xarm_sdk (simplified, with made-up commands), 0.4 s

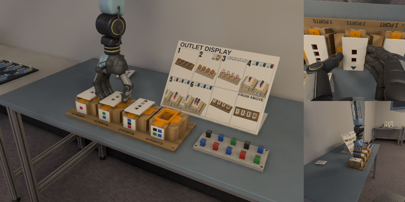R 513 -15 93, 0 -1 -100, -22 98 -1, 65, tips 0 -45 176, 30 43 178, 0 43 178, -30 43 178. Camera -120 -791 577, 66 60 -46, 68 -74 1
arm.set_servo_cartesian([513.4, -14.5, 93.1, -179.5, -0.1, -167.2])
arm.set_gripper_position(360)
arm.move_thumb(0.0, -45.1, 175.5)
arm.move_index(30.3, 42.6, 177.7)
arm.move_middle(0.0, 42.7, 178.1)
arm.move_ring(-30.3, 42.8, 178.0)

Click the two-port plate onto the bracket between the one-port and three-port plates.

arm.set_servo_cartesian([512.9, -14.3, 91.6, -179.4, 0.0, -167.2])
arm.set_gripper_position(283)
arm.move_thumb(0.0, -44.1, 175.6)
arm.move_index(30.3, 42.6, 178.7)
arm.move_middle(0.0, 41.7, 178.1)
arm.move_ring(-30.3, 41.8, 178.0)
